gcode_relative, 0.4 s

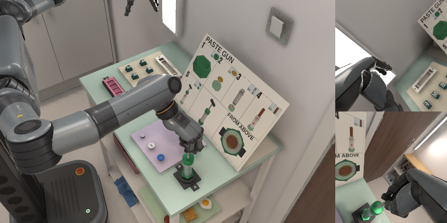R 538 -396 194, 4 -4 -100, 62 -79 5, 7, tips 17 34 123, 24 56 125, 6 59 124, -13 40 63. L 570 219 269, 0 0 -100, -100 0 0, 96, tips 17 13 122, 29 -106 123, 6 -107 125, -18 -107 121. Base. Camera 287 -934 1038, 21 61 -76, 95 -32 0

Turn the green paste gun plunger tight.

T1 G91 G1 X0.8 Y-0.4 Z0.6 A0.0 B-0.6 C-47.3 S0.0
T1 M100 (index) 0.1 -1.1 -0.8
T1 M100 (middle) 0.0 -0.9 -0.3
T1 M100 (ring) -0.1 0.5 -3.2
